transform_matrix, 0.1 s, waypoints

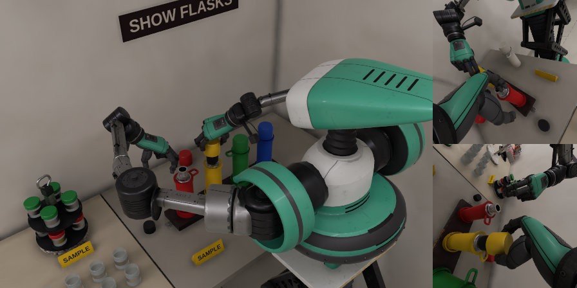R 496 16 262, 46 -13 -88, 31 95 2, 50, tips 15 13 124, 23 78 125, 6 78 125, -10 43 56, -22 42 51. L 497 218 256, -2 0 -100, 47 88 0, 58, tips 15 -10 124, 24 -83 125, 7 -83 125, -10 -40 66, -22 -39 60. Base. Camera -445 666 1116, 65 -47 -60, -60 -80 -3
right matrix: -0.833 0.309 0.459 0.496 0.280 0.951 -0.131 0.016 -0.477 0.019 -0.879 0.262; gripper: 0.050; thumb: 0.015 0.013 0.124; index: 0.023 0.078 0.125; middle: 0.006 0.078 0.125; ring: -0.010 0.043 0.056; little: -0.022 0.042 0.051
left matrix: -0.885 0.466 -0.017 0.497 0.466 0.885 0.003 0.218 0.017 -0.005 -1.000 0.256; gripper: 0.058; thumb: 0.015 -0.010 0.124; index: 0.024 -0.083 0.125; middle: 0.007 -0.083 0.125; ring: -0.010 -0.040 0.066; little: -0.022 -0.039 0.060
base: 0.000 0.000 0.000

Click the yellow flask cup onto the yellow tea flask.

right matrix: -0.822 0.308 0.479 0.497 0.268 0.952 -0.152 0.015 -0.502 0.003 -0.865 0.230; gripper: 0.035; thumb: 0.018 0.048 0.115; index: 0.022 0.059 0.121; middle: 0.006 0.059 0.120; little: -0.021 0.040 0.052
left matrix: -0.885 0.466 -0.007 0.498 0.466 0.885 0.002 0.218 0.007 -0.001 -1.000 0.256; gripper: 0.057; thumb: 0.016 -0.011 0.124; middle: 0.007 -0.082 0.125; ring: -0.010 -0.039 0.065; little: -0.021 -0.039 0.060
base: 0.000 0.000 0.001
